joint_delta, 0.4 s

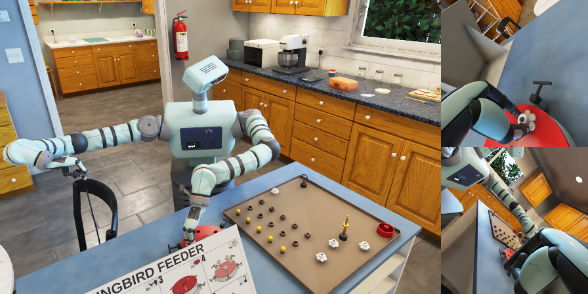R joints 57 83 -15 65 -87 135 56, 481 -411 200, 0 43 -90, -1 90 43, 0, tips 18 37 67, 15 40 105, 5 37 63. L joints 104 28 -77 71 85 -71 72, 651 -56 54, 1 -2 -100, -94 35 -2, 6, tips 13 -26 105, 13 -51 106, 6 -38 54. Torso joints 157. Base. Camera 1383 -22 752, -89 8 -45, 9 100 -1

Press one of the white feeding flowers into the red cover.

R497501504504503498503500t501500500i500500500m500500500 L522528493517529485512511t500506500i500491500m500499503 B500500500
